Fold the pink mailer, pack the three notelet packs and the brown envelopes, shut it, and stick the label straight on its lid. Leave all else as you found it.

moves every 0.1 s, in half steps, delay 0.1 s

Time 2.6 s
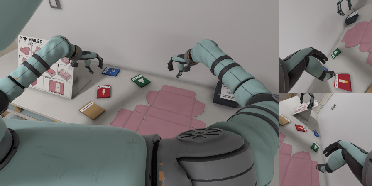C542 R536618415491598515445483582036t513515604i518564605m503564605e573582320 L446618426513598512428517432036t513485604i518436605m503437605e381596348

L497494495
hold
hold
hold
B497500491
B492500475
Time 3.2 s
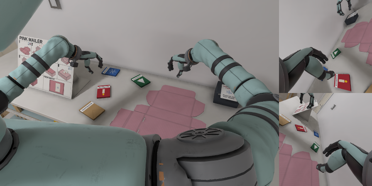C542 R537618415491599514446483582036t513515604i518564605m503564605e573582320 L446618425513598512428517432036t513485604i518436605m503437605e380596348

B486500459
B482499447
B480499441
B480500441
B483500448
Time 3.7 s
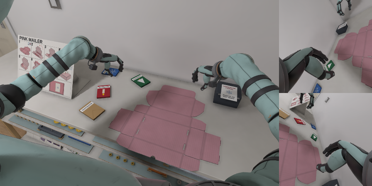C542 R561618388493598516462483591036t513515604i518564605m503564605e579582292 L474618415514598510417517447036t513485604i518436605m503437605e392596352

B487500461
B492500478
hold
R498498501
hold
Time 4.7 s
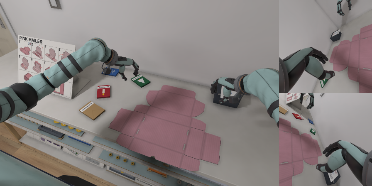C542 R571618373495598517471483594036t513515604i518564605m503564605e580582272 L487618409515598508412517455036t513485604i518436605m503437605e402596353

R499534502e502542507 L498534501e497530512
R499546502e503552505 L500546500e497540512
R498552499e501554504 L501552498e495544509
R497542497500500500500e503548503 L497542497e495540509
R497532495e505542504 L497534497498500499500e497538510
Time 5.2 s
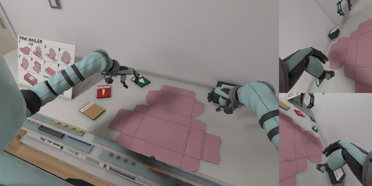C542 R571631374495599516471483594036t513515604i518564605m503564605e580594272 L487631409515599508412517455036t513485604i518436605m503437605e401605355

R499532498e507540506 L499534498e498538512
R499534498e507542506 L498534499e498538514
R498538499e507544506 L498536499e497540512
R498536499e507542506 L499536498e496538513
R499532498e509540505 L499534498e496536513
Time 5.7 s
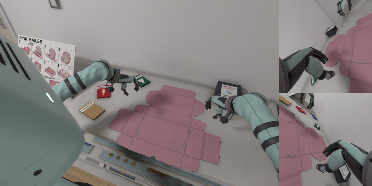C542 R571642374495599516471483594036t513515604i518564605m503564605e582605272 L487642409515599507412517455036t513485604i518436605m503437605e399616358

R499530498e509540505 L499530498e496536513
R499530498e509540505 L499530498e495534515
R499522498e511534505 L496522499502500501500e492530519
R497508497e511522505 L499508498e493518517
R497498497 L499498498e497502510
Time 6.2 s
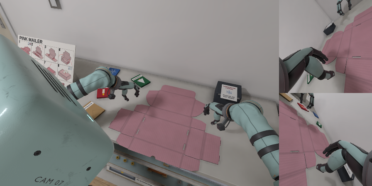C542 R571650374495599516471483594036t513515604i518564605m503564605e585616272 L487650409515599508412517455036t513485604i518436605m503437605e396626362

hold
hold
hold
hold
R509520511 L502520513
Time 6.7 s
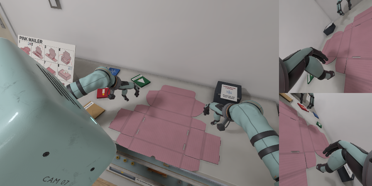C542 R571650373495599516471483594036t513515604i518564605m503564605e586616272 L487650409515599508412517455036t513485604i518436605m503437605e395626363

R518544524 L504544528
R522564532 L508564538
R521574533 L509574540
R512564522 L508564523
R500544508 L505546504
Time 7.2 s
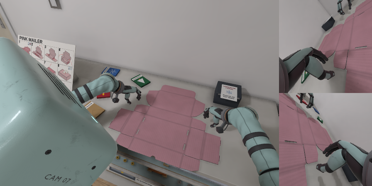C542 R576665381494599516471483594036t513515604i518564605m503564605e581623279 L489665418515599507412517455036t513485604i518436605m503436605e402629362

R494528498 L501528496
R492518498 L501518496
R496508499 L501510496
hold
hold
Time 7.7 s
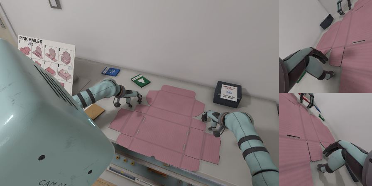C542 R576670381495598517471483594036t511515604i518564605m503564605e578626281 L490670418515599508412517455035t512484604i518436605m503436605e404632361

hold
hold
R490502505t502499501 L509504497t502501501
R483498509 L518498495
R480498511t503500501 L521498494
R481498509 L517500492
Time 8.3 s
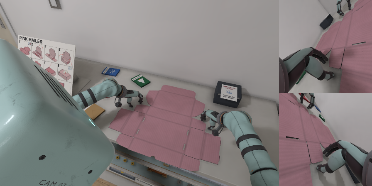C542 R574670382495599516471483594038t511513605i518564605m503564605e578626282 L492670417515599508412516455038t511487604i518436605m503436605e406632361

R484498504t503502500 L513500491t503498500
R487498500t503502500 L509498492
R492492500t503502500 L504494495
R496486499t503503500 L501488496t504497500
R496480499 L501480496
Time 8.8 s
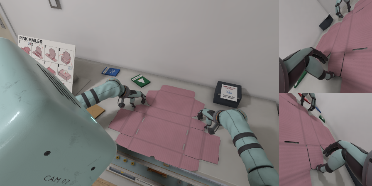C542 R571670384495599516471483594038t512513605i518564605m503564605e577626283 L495670416515599508412517455038t512487605i518436605m503436605e407632361

R494474500 L504474495
R489470501t504505499 L506468493t504496500
R484466504 L511464493t504495500
R479462506t505506499 L519462491
R470460510 L527460487t505494499
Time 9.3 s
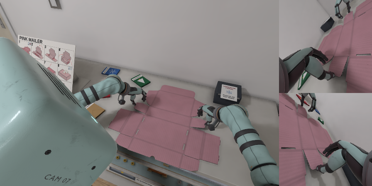C542 R570664384495599516471483594039t511512605i518564605m503564605e579624283 L496664416515599508412517455039t511488605i518436605m503436605e407630363

R460466515t506507499 L539464480t506492499
R450474521t507508499 L549474477t507491499
R443490523t508510500 L553490476t509489499
R440508526t511511500 L557508475t512488499
R444528527t513512500 L559528478t515487500
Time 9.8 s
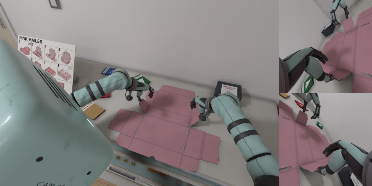C542 R559654388496599516470483594041t506510604i518564605m503564605e577620288 L506654411514599509412516456042t505491604i518436605m503436605e415626364

R455548526t513510500 L555548483t515488500
R467552526t504499501 L544556492t506500501
R468536517t500496501 L536538490t500505502
R470524504t498495501 L520522483t498505501
R476520495t497495501 L510518482t497506501
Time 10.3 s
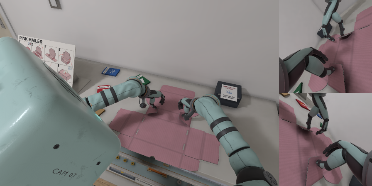C542 R548664395495599515471484594029t520522604i518564605m503564605e571625294 L519664407514599507412516455028t521477603i518436605m503436605e426628361

R488516497t496495501 L503516488t496506501
R495512503t496495501 L503514497t495506501
R499508504t496495500 Lt495505500
Rt496496500 Lt496504500
R499500498t496497500 Lt495503500
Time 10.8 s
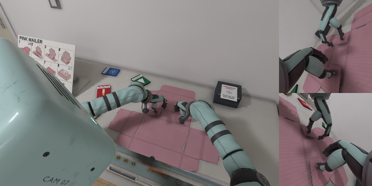C542 R544668395495599516471483594035t516516605i518564605m503564605e568627295 L521668405515599508412517455036t516485605i518436605m503436605e428630359

R499496498t496497500 L496498499
R503482497 L494484500
R506464493 L489466501t498501500
R506448485t499500500 L485448495
R502438478 L481438486
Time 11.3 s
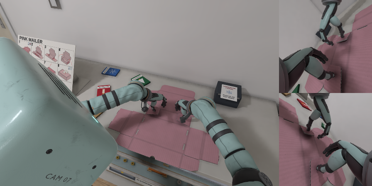C542 R545664395495599516471483594038t511513605i518564605m503564605e570626294 L520665406515599508412517455038t511487605i518436605m503436605e427629360

R491440466t501502500 L479438471t501499500
R478450454502502501500t502498500i500503500m500504500 L481450459500504500500t502496500i500503500m500503500
R458478425516514501500t502497500i500504500 L484482456499524504500t502494499m500501500
R437504396533524501500i500504500m500504500 L487512459497544510500t502483497i500510499m500505499
R426514384539528503500e479610387 L489524459496552513500t501496500i500502500m500501500
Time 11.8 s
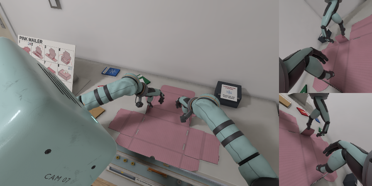C542 R541652383497597522476478594042t512512605i518566605m503566605e578624284 L516653398515599507409516462033t512484605i518438605m503438605e420627363

R427514382541530504500 L489526459498554514500t501488497i500508498m500505499
R426514384543532504500 L489526461498556512500t500506501i500497500m500500501
R427516387541532504500 L489526461498554512500
R433522390539530503500e377584361 L489532466497546512500i500495501
R439530403535528500500e385550368 L492538471497538510500m500499500
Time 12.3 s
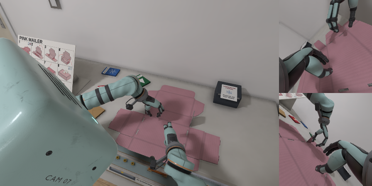C542 R522656352505582557502443582045t513510605i518568605m503568605e560656250 L513660387504600502401504511024t513478604i518442605m503441605e421626363

R460544438523518501500 L495540482498522506500
R481558473 L497540495
R492554491502502499500 L500534500
R497538497 L498522499500500500500
R498518499 L496514499
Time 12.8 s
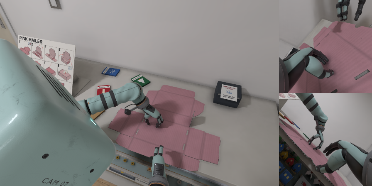C542 R514667339513571570513429569045t513510605i518568605m503568605e542662228 L512671383500600499404500529029t513482604i518440605m503440605e425629361

R500504500
L498514499
hold
Li500499501m500499501
Lt499500501
R499498502
Lm500498501
R501498502
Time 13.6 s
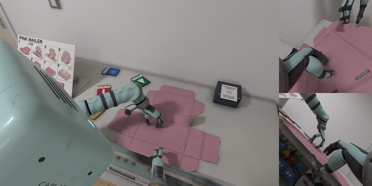C542 R514670338514571570513429569045t513510605i518568605m503568605e541662227 L512671383500600500404500529029t513482605i517440605m503440605e425629361

Lt499500500
Li501498500m500498500
hold
R500498506
R506500516
R510500522 Lm500498501
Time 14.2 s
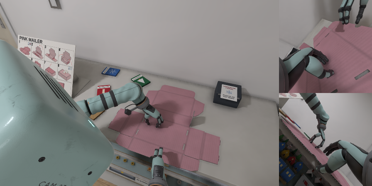C542 R514670339514571570513429569045t513510605i518568605m503568605e541663228 L512671383500600500404500529029t513481604i518440605m503440605e425629361

R510498522
R506494516e513498519
R502490509e512498514
R501486504t500501500e506500508
R501482502e505500506 Lt498500500i500498501
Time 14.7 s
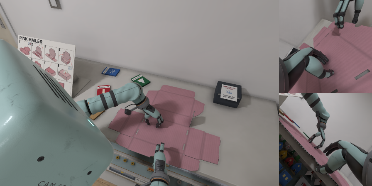C542 R516670344513571570513429569047t513509605i518568605m503568605e543663233 L512671383500600500404500529029t513481604i518440605m504440605e425629361

R501480502500498500500t500503500e505500506
R501480502t500504500e505500506
R504478507498500501500t500505500e504500514
R505476512491502502500t500506500e507502525
R506476516485500502500t499508499
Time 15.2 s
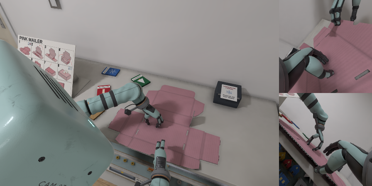C542 R516665345513571569513430570050t513506605i518568605m503568605e544663235 L512671383500600500404500529029t513482604i518440605m503440605e425629361

R508472523480500504500t499509499
R510470530475500505500t499511499
R513470535474500505500t500511500
R517474542472500504500t500511500
R519480549469500505500t500512500 Lt498501500
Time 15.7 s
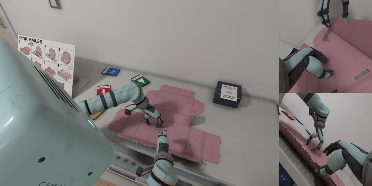C542 R518659351510584554516445582049t512507604i518568605m503568605e545664249 L512671383500600500404501529029t513481604i517440605m503439605e425629361

R519488554469500505500
R518498551472500504500t500511499e495484580 Li501497500
R516506544476500503500
R514508536480500504500 Lm500499500
R510506524486500504500 Lt498501501
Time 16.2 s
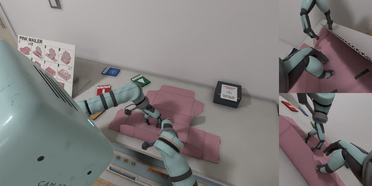C542 R523658363506595530517470594044t512512604i518568605m503568605e543661270 L512671383500600500404501529029t513481604i518440605m503439605e425629361

R505502512t500506500
Lt499500500i500499500
R501500502 Lt500496499i500503500m500502500
Rt500505500 Lt501492498i500506499m500503499
hold
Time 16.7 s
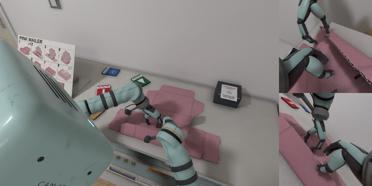C542 R524658365504597524518476595043t512513605i518568605m503568605e543660274 L512671383500600500404500529030t512481604i518439605m503439605e425629361

hold
R507506511t501504499 Lm500501500
R513514520500498500500 Lt500499500i500503500
R512518522 Lt500502501m500500501
R509518519t499504500 Lt500504501i500502500
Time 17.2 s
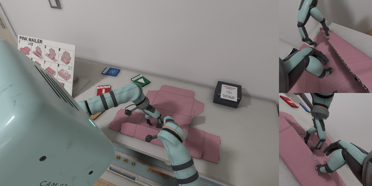C542 R525660368504597524517476595044t514511604i518568605m503568605e544659275 L512671383501600499404501529020t513474603i518441604m503442604e425629361

R505514512 Li500501500m500499500
R505512506501500498500t498507500 Lt500505501
Rt498508500
R503510503 Li500501501m500499501
R499498496t497509500 Lt500506502
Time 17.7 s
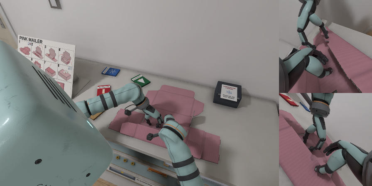C542 R526661370504597523517476596047t514508604i518568605m503568605e545658276 L512671383501600499404501529021t513474603i518440604m503441604e425629361

R496484486 Li500500501
R491470474507500498500
R486460462513500498500t498506499 Lt499505501
R483456458520500497500t499504499
R485456460522500496500t499502500
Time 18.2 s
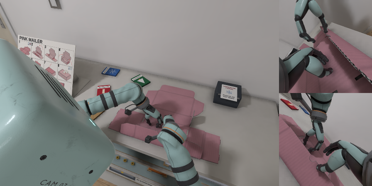C542 R524655364505596528516471594041t512515605i518568605m503568605e543660273 L512671383501600499404501529022t514475604i518441605m503441605e425629361

R487464467518500497500t500498500e506506473
R493476473511498497500t501495500e513502479
R519494472497486497500t502494500e539492474
R545508468484474499500e570476469
R557512463477468499500e584462464 Lm500499500
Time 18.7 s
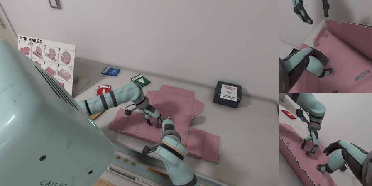C542 R524647355506592539511460591043t512513604i518568605m503568605e547661265 L512671383501600499404501529022t513475604i518441605m503441605e425629361

R559510463475466499500e584454464
R556510465475466499500e579450467
R556514465475466499500e569450466
R550524467477470499500e548460466
R541538475482476499500e526476470
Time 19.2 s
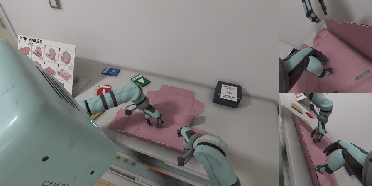C542 R539652344498598519480481596045t513511604i518568605m503568605e568649255 L512671383501600499404501529022t513476604i518441605m503441605e425629361

R523558486488486498500e497504474
R506570495e473526477
R498560499e470528481
R498542501
R498522501
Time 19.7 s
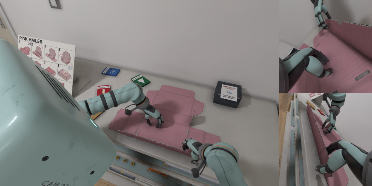C542 R545667340497599510469490595045t513511604i518568605m503568605e567650247 L512671383501600499404501529022t513476604i518441605m503441605e425629361

R498506499
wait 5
R498498501
hold
hold
R508496509
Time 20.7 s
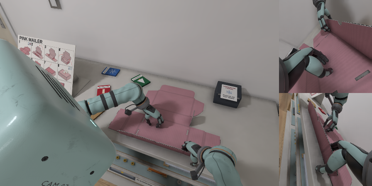C542 R545670340497599510469490595045t513511604i518568605m503568605e566652246 L512671383501600499404501529022t513476604i518441605m503441605e425629361

R520492518m500499500
R524490530500494500500
R523490542500488500500t500501500m500499500
R512490550500480500500t500505500i500497500m500499500
R499488552500472500500t500510499i500494499m500498499e506484562
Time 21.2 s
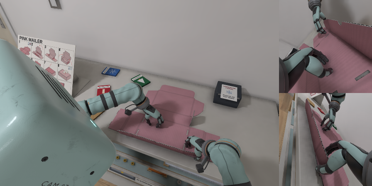C542 R550669347496599510465490593045t513511604i518568605m503568605e569649253 L512671383501600499404501529022t513476604i518441605m503441605e425629361

R485488552500468500500t501517498i500490499m500495499e499488566
R471490550500468500500i500491499
R456492541501468498500t499496501i500502501m500499501
R447494530502468499500t498491501i500505501m500500501
R441498516502470501500t498489501i500505501
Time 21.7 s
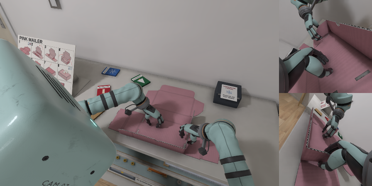C542 R544667360494600508439490579026t514523603i518559605m503563605e569645270 L512671383501600499404501529022t513476604i518441605m503441605e425629361

R441500503499472502500t499494500
R444502492500472500500
R449504483500474500500
R460502480500482500500t501501500
R472502481500490500500
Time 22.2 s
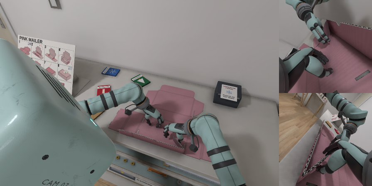C542 R529667360492599506420490559041t511511604i518564606m503564605e566645277 L512671383501600499404501529022t513476604i518441605m503441605e425629361

R484500489t501503501
Rt501504501
Rt502504500
Rt502504500
hold
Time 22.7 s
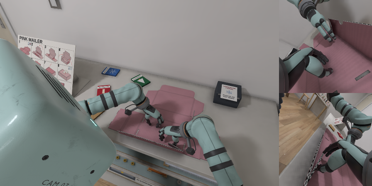C542 R526668357492599506417490555038t512513605i518564606m503564605e566645276 L512671383501600499404501529022t513476604i518441605m503441605e425629361

R501498502
R513492512500506500500e496500507
R527482521500512500500t501501499 L494512500501498502500t499505501
R534458520500516500500 L488498498501486502500t499507501i500497501m500497501
R533434516500518500500 L482480497502472501500t499511501i500494501m500494501
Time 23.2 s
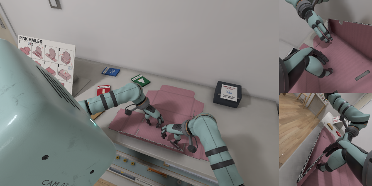C542 R529666359492599506420489559035t513516605i518564606m503564605e566645277 L512671383501600499404501529023t513476604i518441605m503441605e425629361

R522418509500514500500t500499500 L475452493502456501500t500510500i500493500m500492500
R509416505500510500500 L472428488500442500500
R490452520497516497500 L470422487500438500500t500504500
R473496540492524493500e477494548 L469430486500440500500t500502500e467480511
R467518549490528491500 L459458477499458496500
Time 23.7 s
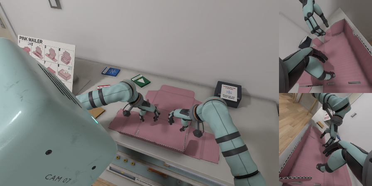C542 R533649364493600506430491570036t513515604i518564606m503564605e572635282 L506657381500600501401500485043t512488604i518433606m503432605e412626365

R467522547492528491500 L446486465500478494500
R476528532495520494500 L439496461502486494500
R487536515499510498500 L439498459502488494500
R495538503501504498500 L442500456502488494500
R498540499 L446504459502488494500
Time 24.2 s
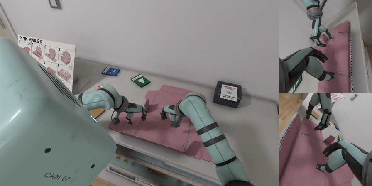C542 R527656374499600500445500583036t513515604i518564606m503564605e565636291 L492652372506600503408506460044t512489604i518432606m503432605e396628363

R499540498 L455522468501490496500
R501540498 L469544478501494498500
R501540498 L484558489
R499536498 L497562497500500500500
R499528498 L501554498
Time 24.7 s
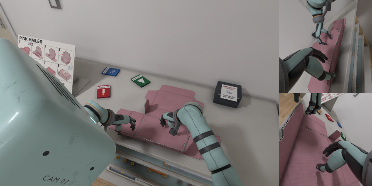C542 R527668374500600500445500584036t513515604i518564606m503564605e562641288 L482661365509599505412510453044t512489604i518432606m503432605e385635355

R501520498 L499536498
R501516498t499500500 L499518498
Rm500501500
hold
hold
